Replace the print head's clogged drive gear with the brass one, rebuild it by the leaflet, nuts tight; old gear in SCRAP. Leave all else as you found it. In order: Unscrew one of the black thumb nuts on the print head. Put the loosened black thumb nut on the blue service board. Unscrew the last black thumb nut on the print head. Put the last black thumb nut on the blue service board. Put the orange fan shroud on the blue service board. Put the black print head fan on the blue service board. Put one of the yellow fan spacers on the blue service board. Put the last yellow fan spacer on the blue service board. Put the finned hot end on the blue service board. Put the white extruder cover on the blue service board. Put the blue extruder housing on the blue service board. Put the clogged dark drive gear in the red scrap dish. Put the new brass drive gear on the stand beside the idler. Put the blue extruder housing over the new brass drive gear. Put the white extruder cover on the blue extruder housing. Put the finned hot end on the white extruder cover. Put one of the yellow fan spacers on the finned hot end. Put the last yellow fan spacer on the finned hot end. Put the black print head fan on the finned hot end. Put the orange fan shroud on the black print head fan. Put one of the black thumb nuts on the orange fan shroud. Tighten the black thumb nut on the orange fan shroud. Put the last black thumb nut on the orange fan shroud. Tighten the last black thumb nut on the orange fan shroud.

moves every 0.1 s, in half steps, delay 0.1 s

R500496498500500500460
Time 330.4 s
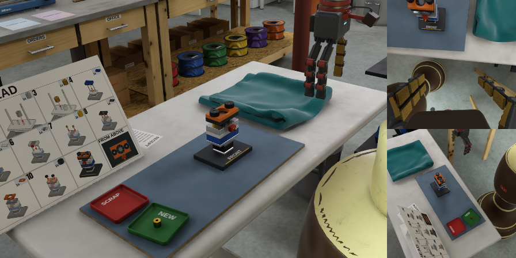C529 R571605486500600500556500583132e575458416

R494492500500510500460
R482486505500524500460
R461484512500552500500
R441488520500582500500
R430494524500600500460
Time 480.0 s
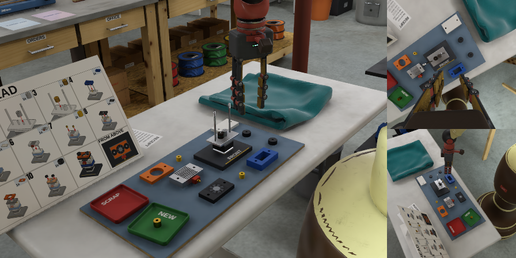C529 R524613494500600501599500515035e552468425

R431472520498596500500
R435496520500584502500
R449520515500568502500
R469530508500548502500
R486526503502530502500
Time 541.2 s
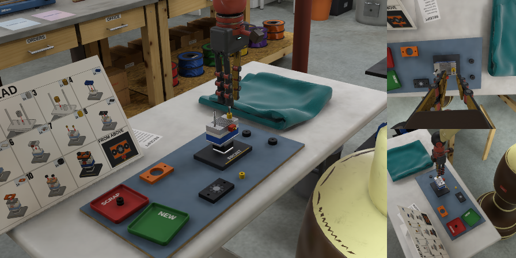C529 R517614499499600501566500575027e549471427

R516548401
R514568413
R510580431
R509586448
R506582466
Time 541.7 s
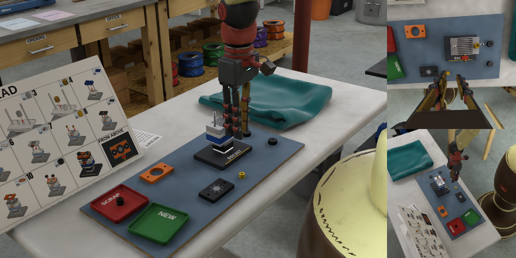C529 R520630477500600501566500575027e546475426

R505570478
R501550490
R500532496
R502516496
hold
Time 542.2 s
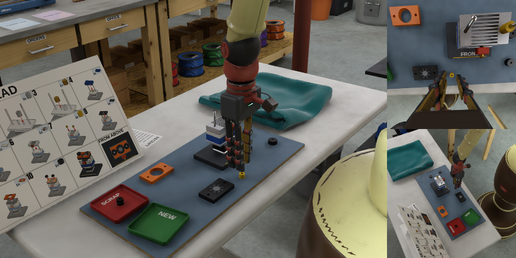C529 R521645474500600500566500575027e543483431

hold
hold
hold
hold
R500506500
R500516500
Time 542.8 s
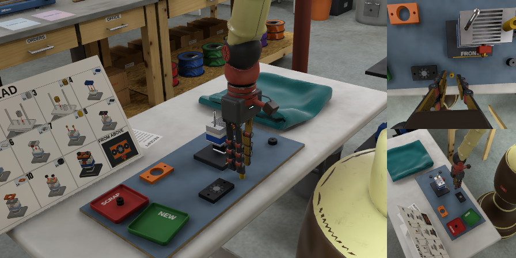C529 R521646474499600501566500575027e543483432

R500524498
R500524498
R500518498
R502510498
hold
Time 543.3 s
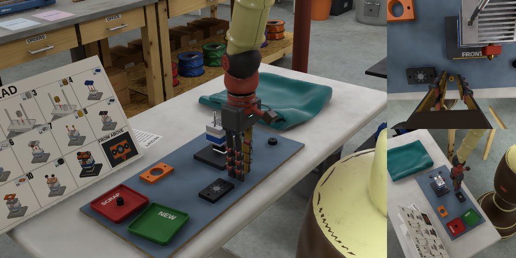C529 R521652474499600500566500575026e541488435

hold
hold
R500498498500500500482
hold
R500496498
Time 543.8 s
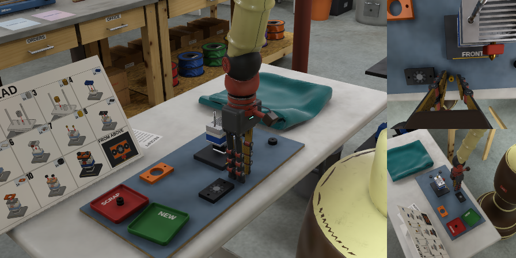C529 R521653474499600500566500575027e541488435

hold
hold
hold
hold
hold
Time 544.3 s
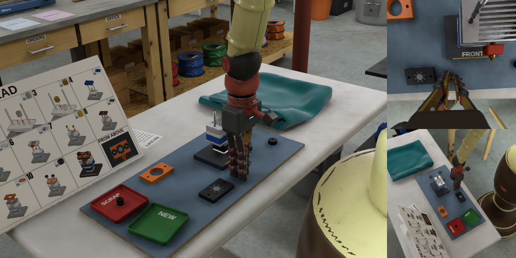C529 R521652474499600500566500575012e541488435

R500498498500500500496
hold
R500494498
R500488496
R500476496
R502464498
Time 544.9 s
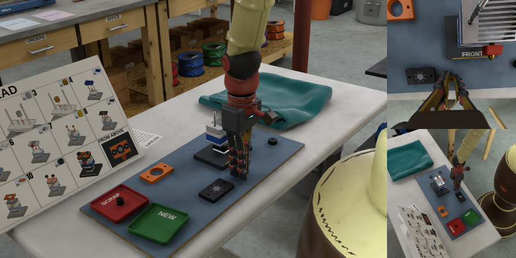C529 R521651474499600500566500575012e542486434

R500444500
R498422502
R494404508
R489396515
R478398529
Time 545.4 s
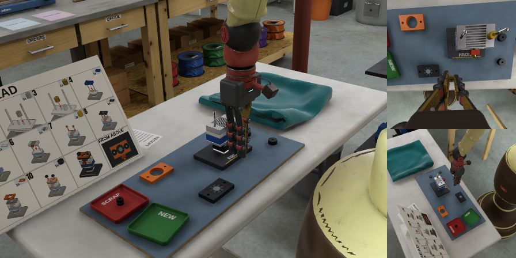C529 R520631476499600501566500575012e547473424

R469408542
R461424554
R454444563
R456468561
R463488554
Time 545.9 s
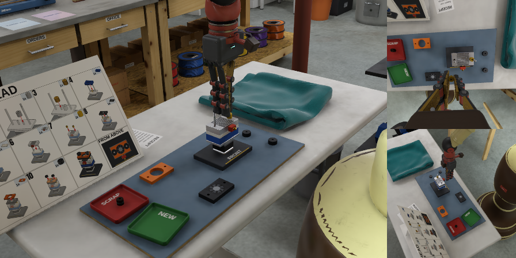C529 R510614490500600500566500575012e545470424

R474502536
R487508519
R496506504
R500502498
R500498498
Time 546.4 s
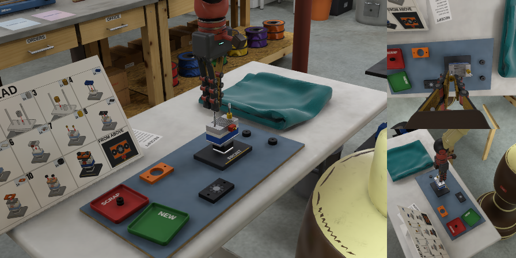C529 R506615496500600500566500575012e543474428

hold
hold
R498500500
R498502500502500500500
R500504498
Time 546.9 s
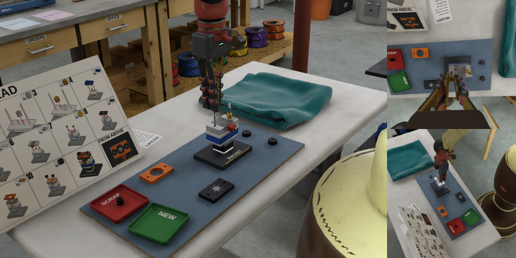C529 R505616496500600501566500575012e542474429

R500502496
R500502496
R500504498
hold
hold
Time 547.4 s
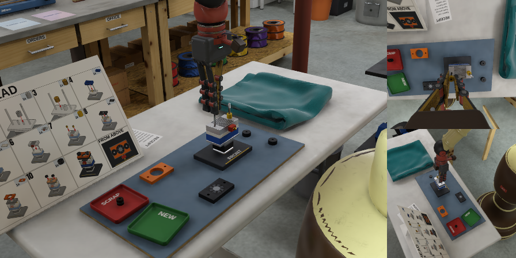C529 R505618496500600501566500575012e542475429

hold
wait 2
R500512496
R500530498
R500542498
R500538498
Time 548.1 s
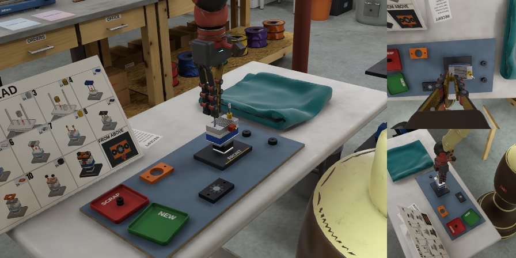C529 R505622496500600501566500575012e541478432

R502524498
R502512498
hold
hold
R500498498
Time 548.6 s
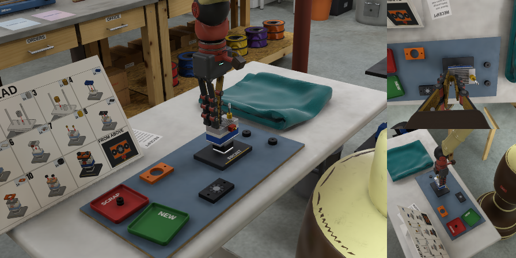C529 R506628496500600501566500575012e540481433

hold
R500498498500500500514
hold
hold
hold
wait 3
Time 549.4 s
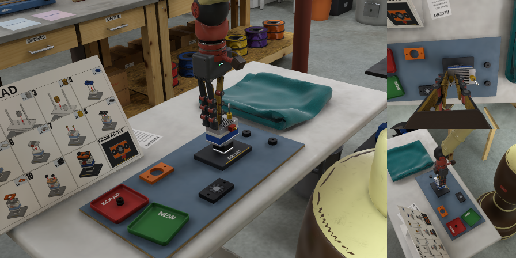C529 R505628496500600501566500575026e540481433

hold
hold
hold
R500484496500500500540
R500468496500500500540
R500440498500500500540
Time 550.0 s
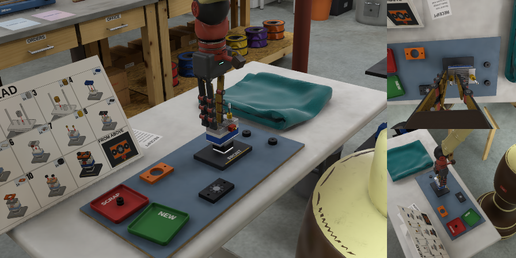C529 R505625496499600501566500575026e541479432

R501426490500500500540
R501436454500500500540
R501464414500498500540
R501500390500498500540
R499526390500500500540
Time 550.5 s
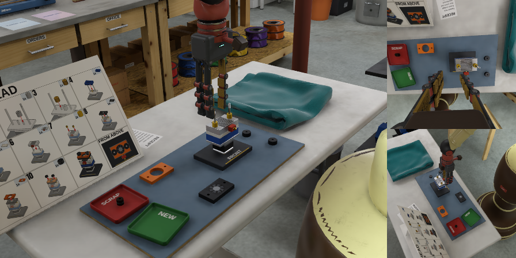C529 R505614482499600502565499576055e544468419

R500556398498500498535
R500574412
R500588432
R501590452
R502582470
